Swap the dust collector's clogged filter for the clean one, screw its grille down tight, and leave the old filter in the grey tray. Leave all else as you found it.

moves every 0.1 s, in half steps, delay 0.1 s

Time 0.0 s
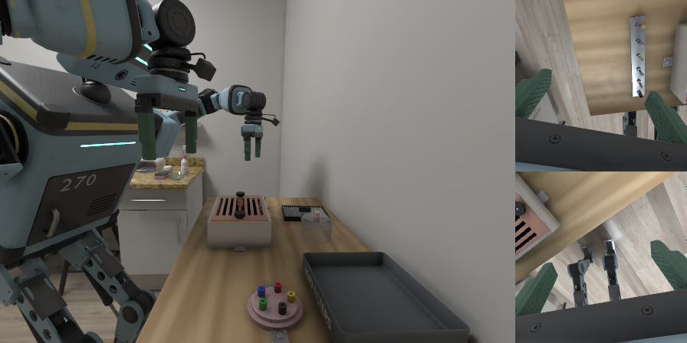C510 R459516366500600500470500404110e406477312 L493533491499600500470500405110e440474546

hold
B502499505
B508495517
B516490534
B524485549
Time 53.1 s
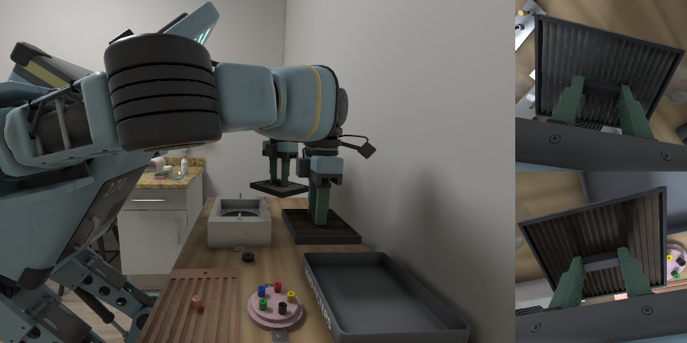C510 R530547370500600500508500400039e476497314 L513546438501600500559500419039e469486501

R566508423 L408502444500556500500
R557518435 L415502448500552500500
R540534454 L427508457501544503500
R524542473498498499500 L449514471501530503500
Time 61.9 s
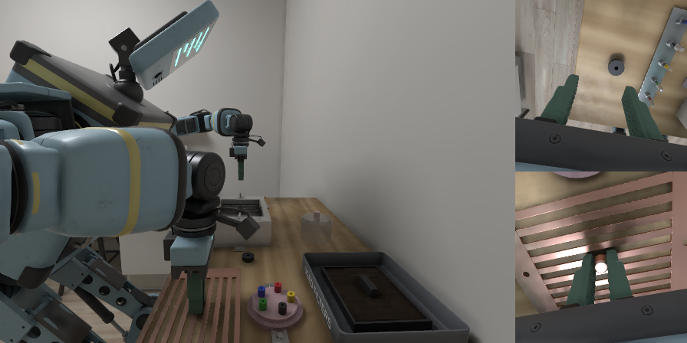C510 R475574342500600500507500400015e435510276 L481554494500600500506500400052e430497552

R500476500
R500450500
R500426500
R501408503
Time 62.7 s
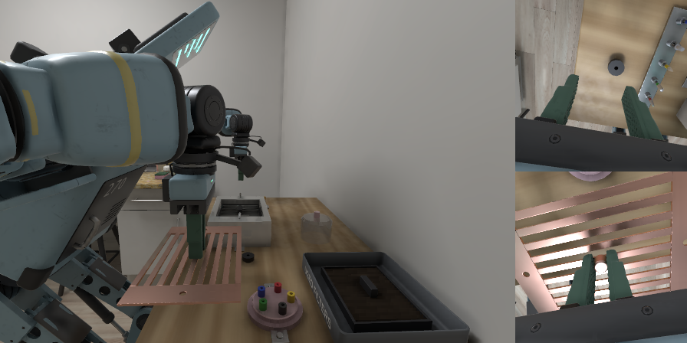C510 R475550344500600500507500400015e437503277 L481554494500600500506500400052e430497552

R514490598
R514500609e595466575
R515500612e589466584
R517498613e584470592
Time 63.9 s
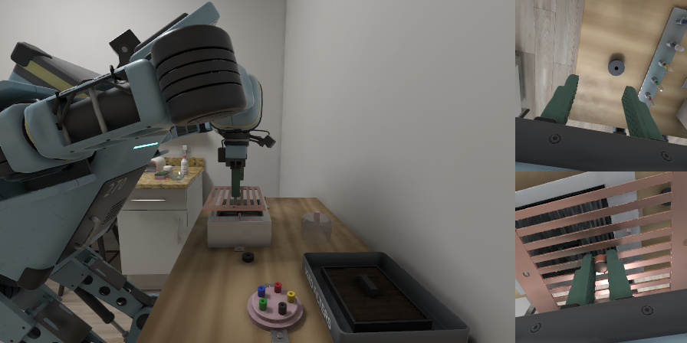C510 R484546411499600500507500400015e481488333 L481554494500600500506500400052e430497552

R508524544e509508542
R506524517e506514517
R502516505e503510503
R501508498
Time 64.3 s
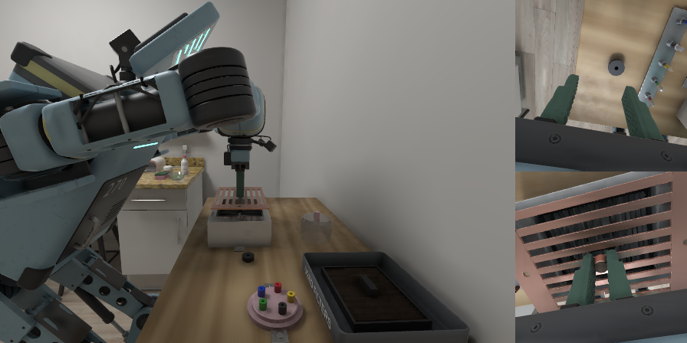C510 R486551422500600500508500400015e484490345 L481554494500600500506500400052e430497552

hold
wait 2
R500500500
R500502500
R500506500
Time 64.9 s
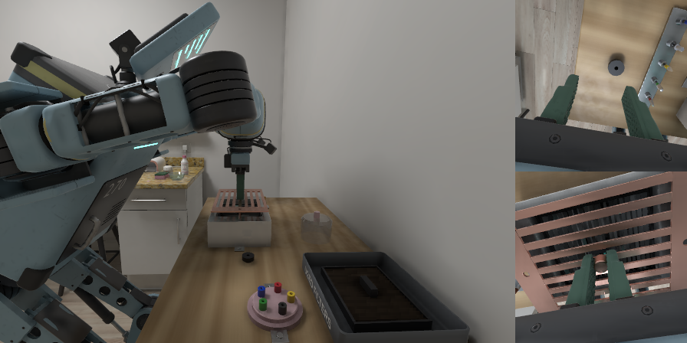C510 R486552422500600500507500400015e484491344 L481554494500600500506500400052e430497552

R500508500
R500510500
R498510499
R498508499
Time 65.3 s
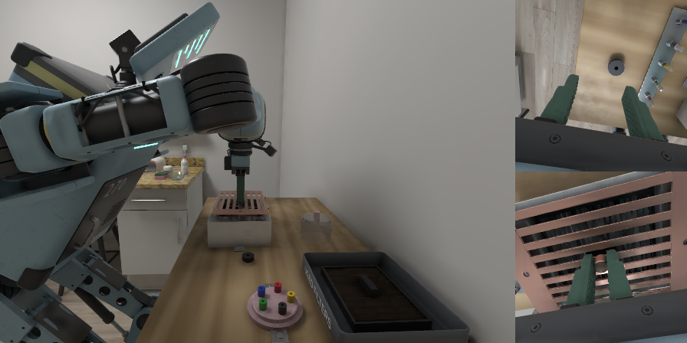C510 R486553422500600500507500400015e484492344 L481554494500600500506500400052e430497552

R500508500
R500510500
R500510500
R500508500
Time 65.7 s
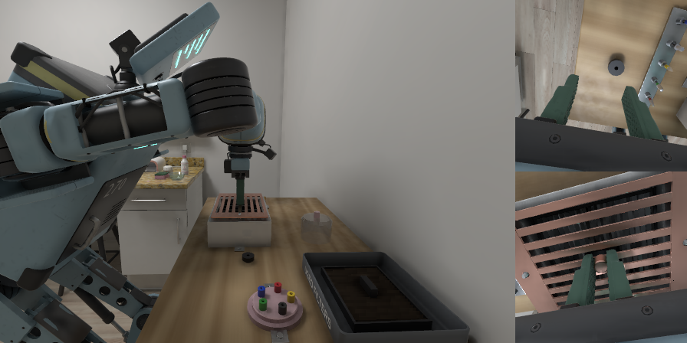C510 R486556422500600500507500400015e484493344 L481554494500600500506500400052e430497552

R500508500
R500506500
hold
hold
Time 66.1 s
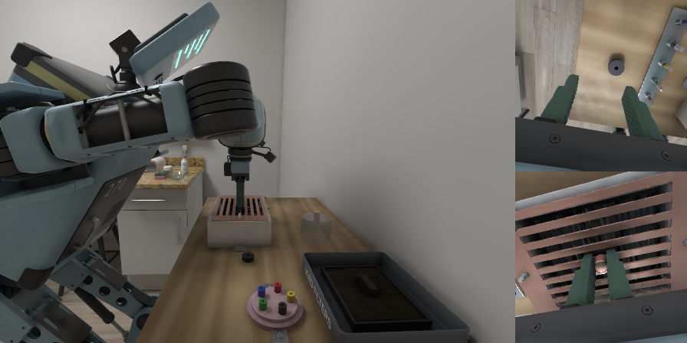C510 R486557422500600500507500400015e485494344 L481554494500600500506500400052e430497552

R500502500500500500525
hold
hold
hold
hold
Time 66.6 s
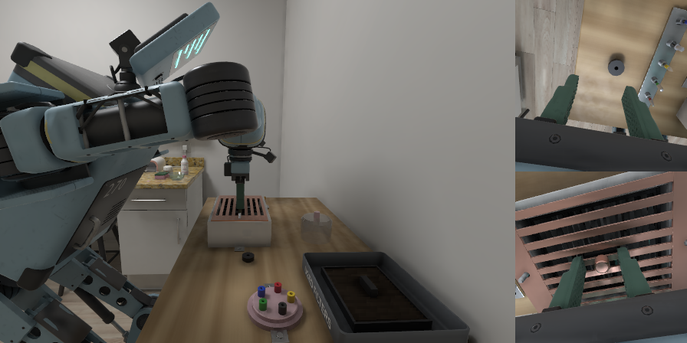C510 R486557422500600500507500400040e485494344 L481554494500600500506500400052e430497552

hold
R500496500
R500488500
R500474494500498500500
R502460484500494500500
R507460466500484500503
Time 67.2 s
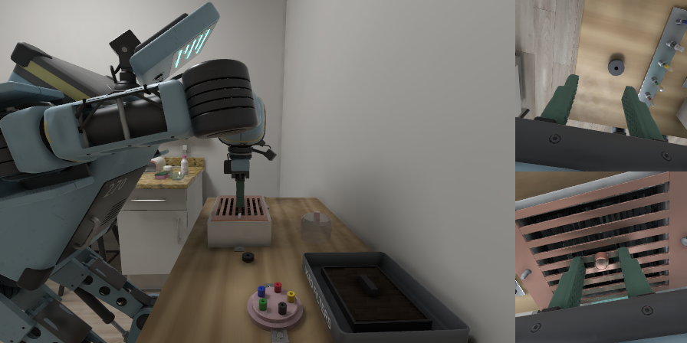C510 R486555421500600500508500400040e484493344 L481554494500600500506500400052e430497552

R511472442500472500500
R515488420500464500500e483500424
R517498405500458500500e477506413
R518502402500456500505e472516409 L501502498500492500500
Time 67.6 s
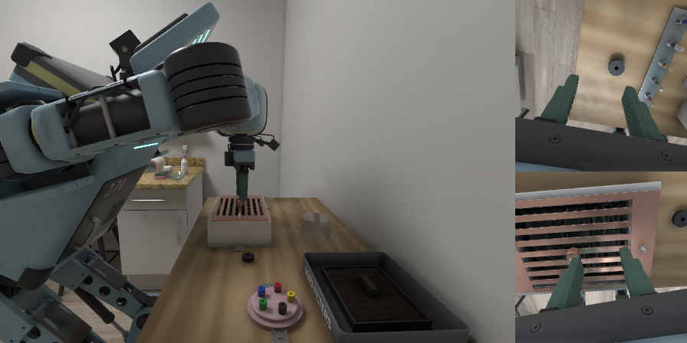C510 R488549410500600500526500404043e482491332 L481554494500600500506500400052e430497552

R518504402500454500500e467518411 L502506496500478500500
R516510407499454502500e464516419 L501512492500454500500
R516518414497454501500e466522430 L500518489500426500500
R513532432498456499500e473530448 L500524485500406500500
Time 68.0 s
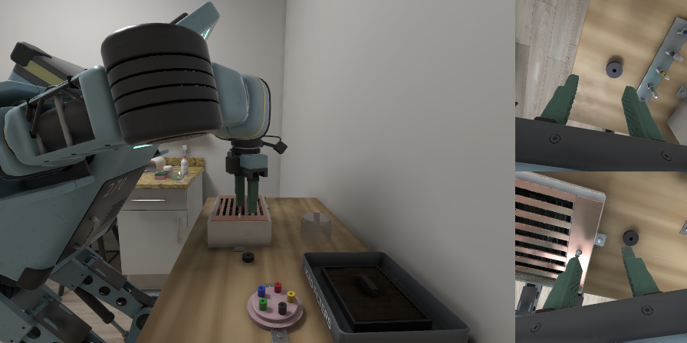C510 R492550389500600501556501417048e475495313 L482555493500600500523500403052e431497552

R508550460500458500500e485532468 L500526483498398499500
R504558480500464500503 L502528484498396499500
R501546492500476500500 L502526484498398499500
R500528500500486500500 L501522487500416500500
